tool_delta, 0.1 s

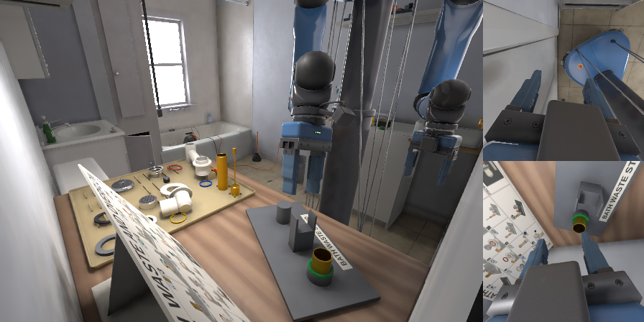R 117 225 396, -9 94 -33, 84 25 49, 56. L 518 297 581, -6 99 -10, -54 5 84, 70. Base. Camera 1268, 0 39 92, 100 1 0

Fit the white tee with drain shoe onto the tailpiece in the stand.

R525484451510497501495 L500500500 B500500500
